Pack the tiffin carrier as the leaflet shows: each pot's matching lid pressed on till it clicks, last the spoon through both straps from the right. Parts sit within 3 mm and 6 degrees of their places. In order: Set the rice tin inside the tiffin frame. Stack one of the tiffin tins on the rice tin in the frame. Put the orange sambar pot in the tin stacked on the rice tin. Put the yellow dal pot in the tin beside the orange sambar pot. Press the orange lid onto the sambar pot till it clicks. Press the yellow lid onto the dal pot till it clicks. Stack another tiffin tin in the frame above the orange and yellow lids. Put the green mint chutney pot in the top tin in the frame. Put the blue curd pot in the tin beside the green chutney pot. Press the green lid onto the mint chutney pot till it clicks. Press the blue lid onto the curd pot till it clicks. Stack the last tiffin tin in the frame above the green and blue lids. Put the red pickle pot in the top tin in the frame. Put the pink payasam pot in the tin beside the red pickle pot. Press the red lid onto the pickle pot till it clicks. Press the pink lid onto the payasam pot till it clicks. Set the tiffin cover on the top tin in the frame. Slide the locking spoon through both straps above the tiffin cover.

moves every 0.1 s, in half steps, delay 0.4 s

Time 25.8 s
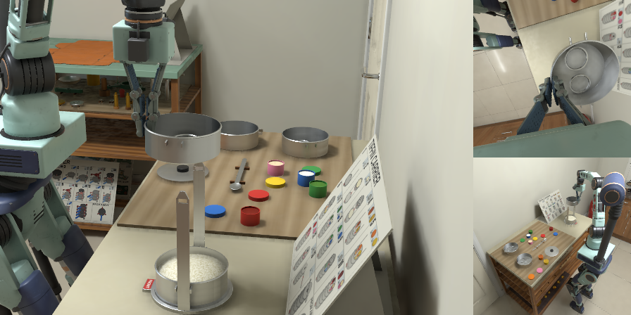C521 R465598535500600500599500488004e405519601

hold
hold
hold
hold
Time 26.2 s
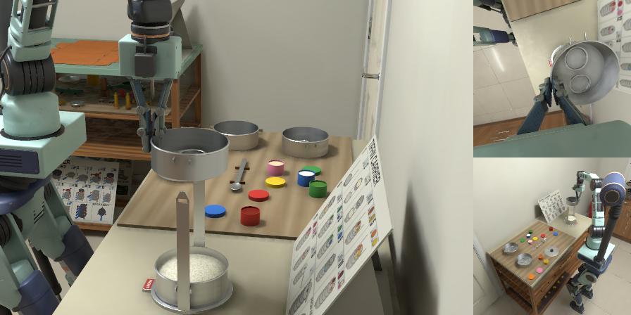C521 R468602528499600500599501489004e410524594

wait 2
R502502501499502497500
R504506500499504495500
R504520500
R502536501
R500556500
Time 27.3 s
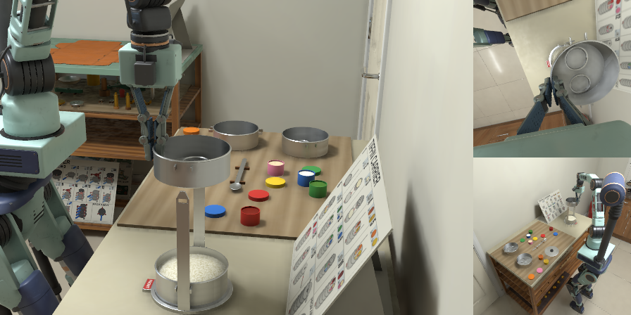C521 R469607529502600499599498487004e410524594

R500576500
R500578500
R500574500
R502566501
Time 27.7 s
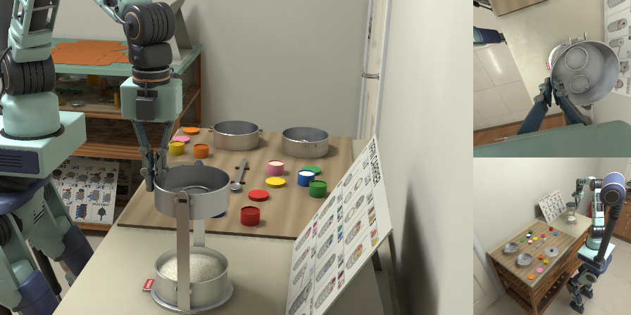C521 R469623529502600499599498487004e411526591

R502558501
R500544500
R500534500
R500522500
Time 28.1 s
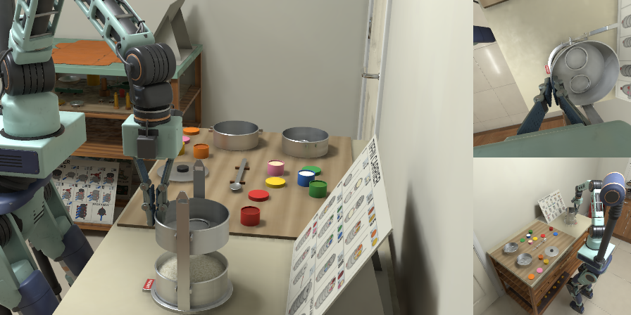C521 R469639528502600499599498487004e414530587

R500514500
R500508500
hold
hold
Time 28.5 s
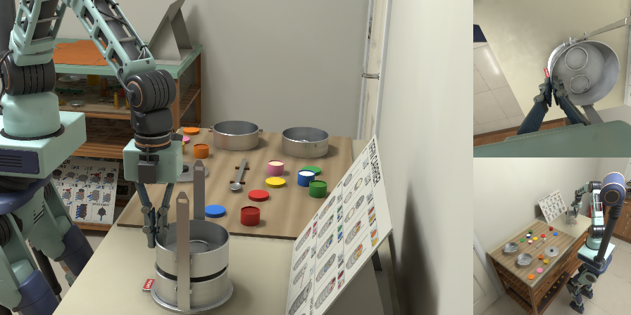C521 R469650528502600499599498487004e416534584

R500502500500500500540
R500500500500500500540
R500500500500500500540
R500496500500500500540
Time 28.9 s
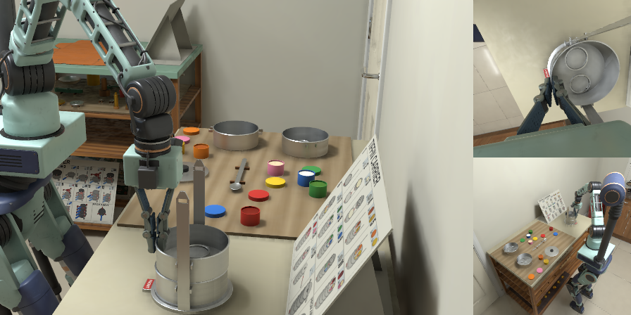C521 R469652529502600499599498487004e417535583

R500478500500500500534
R499456502500502500500
R495432516499508502500
R492418537499516502500
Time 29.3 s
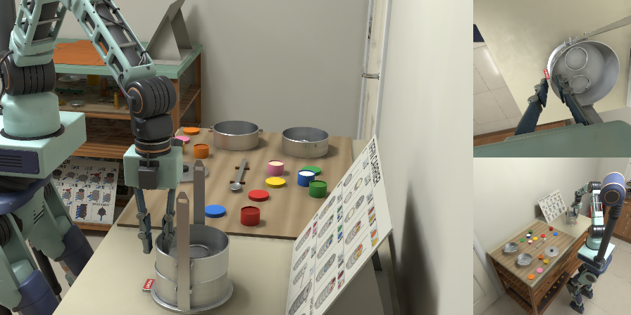C521 R469652529502600500599498487030e417535583

R486440577497530501500
R478470614497546501500
R477492632498554503500
R481500632498558503500
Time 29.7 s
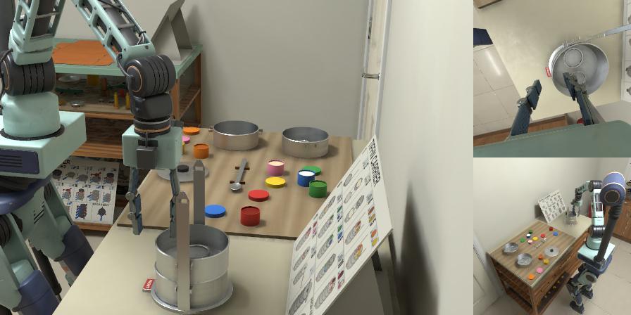C521 R468641531501600499599498483057e415531587

R490506633498560503500
R500508636500560504500
R510510635500558504500
R516512632500558504500
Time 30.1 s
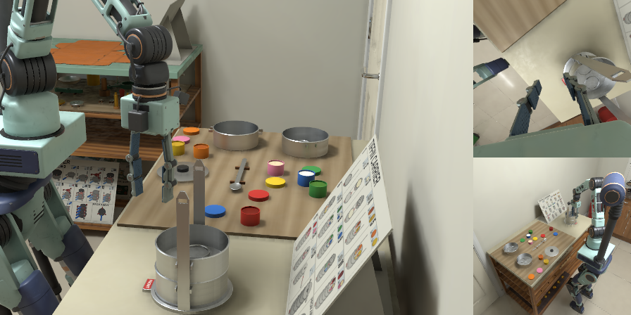C521 R464634555500600496587498451057e409519605

R521512632500560504500
R524514631501560503500
R523514633501560503500
R521514632502560504500
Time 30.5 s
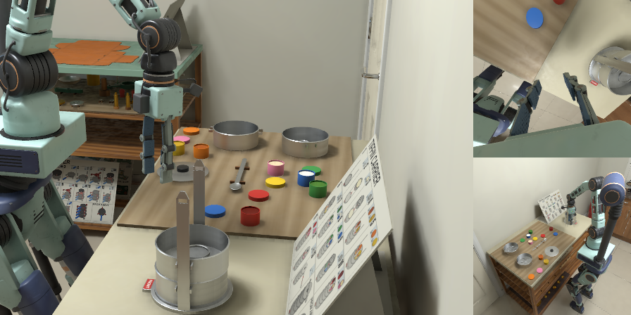C521 R464637588496600495553498415057e405513622

R523514633502560504500
R524514634502560504500
R524512631502558504500
R522514630503558502500
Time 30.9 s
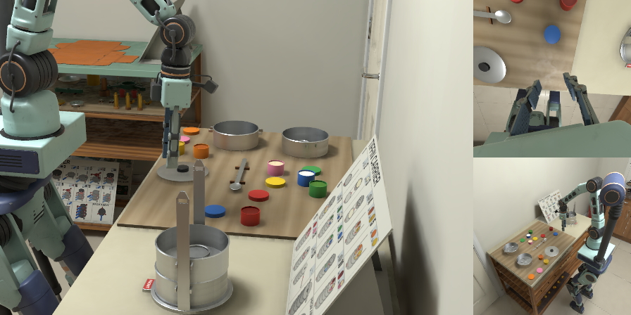C521 R468639613493600497518498402057e407512628

R524514631502560501500
R524512631502560501500
R524514634503560502500
R523514629504556500500
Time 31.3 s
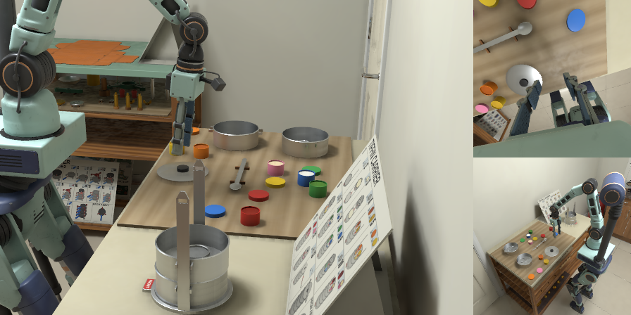C521 R473642642490599502474499404057e413514634

R522512619504544500500
R520510606503530499500
R517508586503516499500
R513508570503508499500
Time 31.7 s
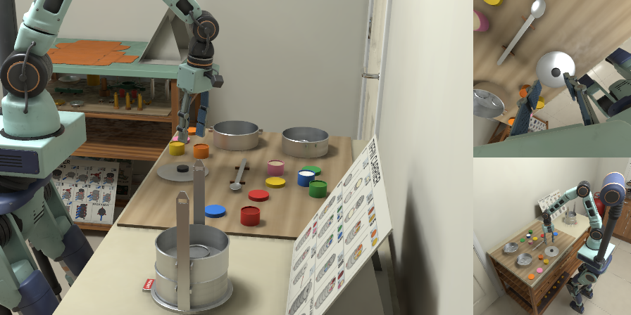C521 R477645671490599507435499424057e421518642

R510504547
R506502529
R504502514
hold
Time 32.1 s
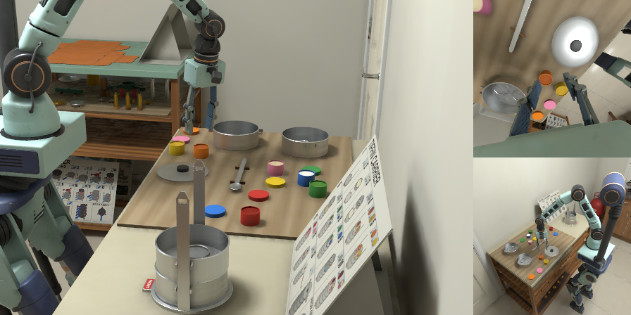C521 R480647693491599510421499438057e426522652

hold
hold
hold
R499516502
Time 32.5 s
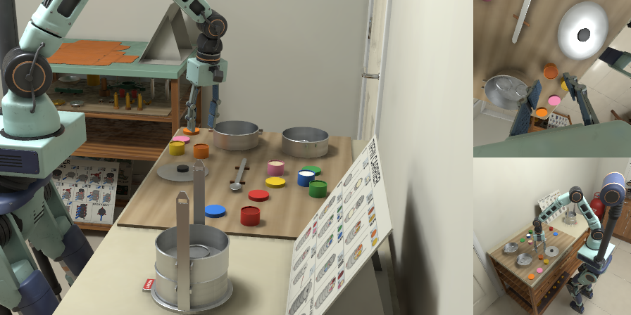C521 R481648699491599511421500439057e429524655

R499534506
R498550508
R498556508
R498548503
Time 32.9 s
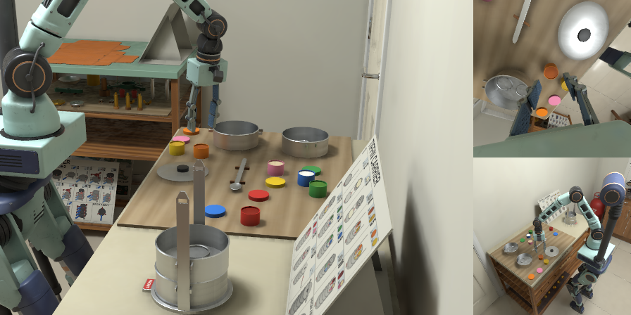C521 R482648698492599511421500439057e429524655

R499536502
R500526500
R500518500
R500510500
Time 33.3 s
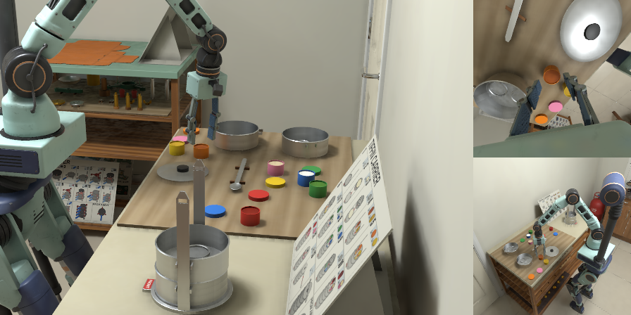C521 R481660700491599511421500439057e435529658

hold
hold
R500500500500500500481
hold
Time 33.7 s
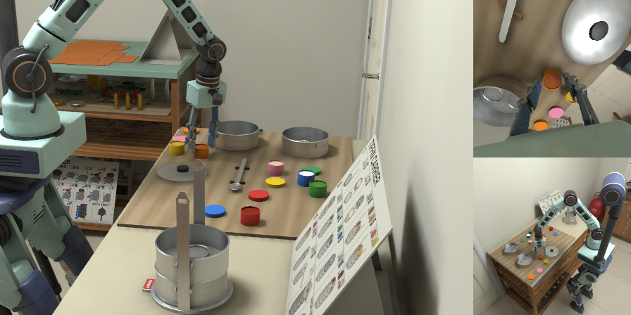C521 R481664700492599511421500439057e437531659

hold
hold
R500496500
R500478500
R501458498500500500494
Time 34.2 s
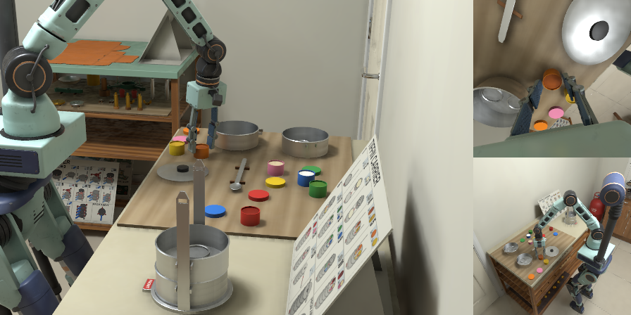C521 R481664700492599511421500439046e437531659

R499434490500502500500
R498420476500504500500
R493432443500508500500
R488456412499512502500
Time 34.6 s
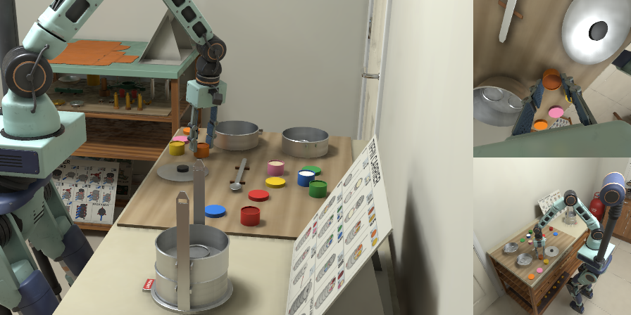C521 R481662700492599511421500439043e436530659

R485476397501512503500
R487484394499514502500
R487488394499514502500
R487490394500514500500
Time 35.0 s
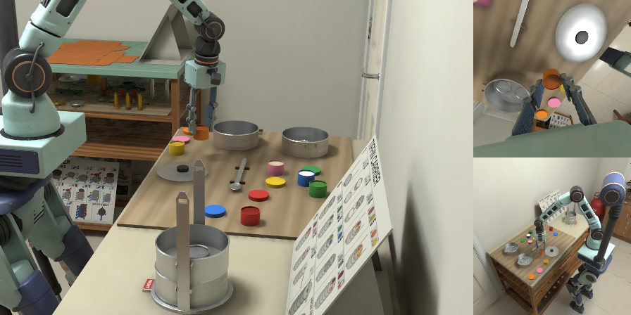C521 R480647691493599512418501442043e424520650

R487490394500514500500
R487488394497514501500
R487488394497514501500
R487490391499514502500
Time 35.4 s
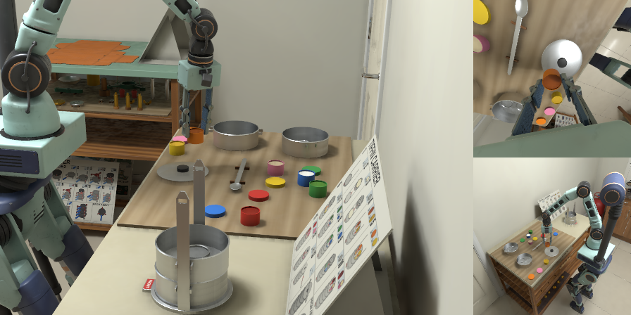C521 R478643671493599512413500450043e419517643

R487490391500514500500
R487488394498514499500
R487488394497516501500
R489490395499516502500
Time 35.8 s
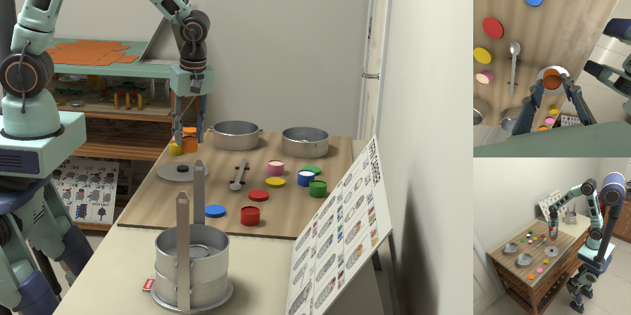C521 R476641648495599513409501460043e413514637

R488490392499514502500
R487488391500514500500
R487488391498514499500
R489488395497514501500
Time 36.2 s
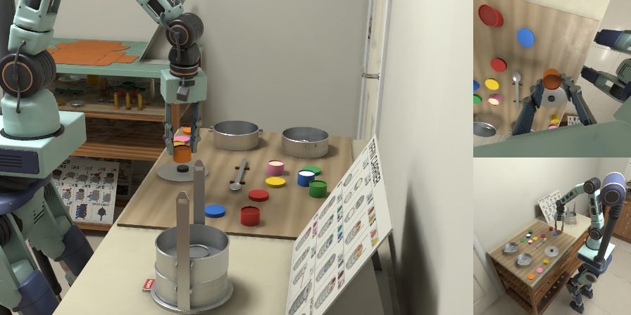C521 R473639624497599514405501470043e410513631

R489490395497514501500
R488490392500514500500
R487488391500516500500
R488488392498516499500
